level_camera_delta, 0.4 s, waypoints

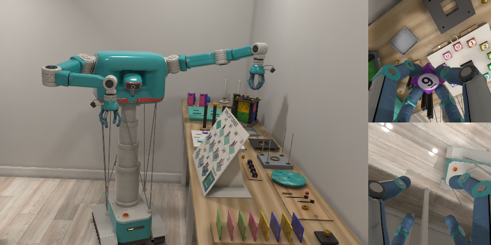R -347 538 1692, 1 100 0, 28 0 96, 67, tips 0 -40 123, 41 0 123, 0 40 123, -40 0 123. L 429 346 1939, 1 100 0, 27 0 -96, 27, tips 0 19 123, 21 0 122, 0 -21 123, -19 0 123. Base. Camera 665, 2 29 96, 100 -6 0

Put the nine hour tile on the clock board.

R500500500500500500501i499500500m500500500r500500500 L499499500500500500485t500491496i488500495m500514494r513500494 B429494553
